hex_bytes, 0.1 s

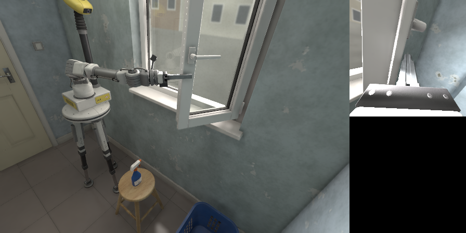R 78 232 686, 100 -7 7, 5 -18 -98, 0. Camera 1616, 3 55 84, 100 -6 0

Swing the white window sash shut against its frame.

83F6F27BE8357F67E0FFF
